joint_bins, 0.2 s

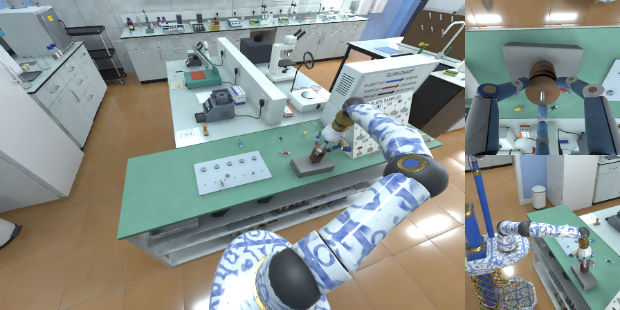R joints 70 59 66 71 -50 72 -79, 544 -340 152, 15 2 -99, 34 94 7, 51, tips 0 -33 146, 29 17 146, -30 17 146. Torso joints 509. Base. Camera 19 143 732, 67 -7 -74, -10 -99 0

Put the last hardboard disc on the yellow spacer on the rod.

128 128 128 128 128 128 128 115 128 109 133 147 139 134 109 139 134 128 128 128 128
